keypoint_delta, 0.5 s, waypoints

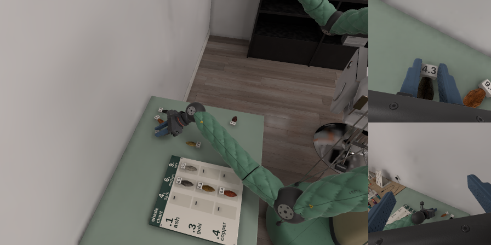R 214 338 1072, -82 9 -56, -55 14 82, 110. L -129 875 657, -83 56 -8, -9 0 100, 25. Base. Camera 916, -1 78 63, 100 1 0

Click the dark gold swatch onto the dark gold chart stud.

R501499499 L546460401503500495494501544 B500500500
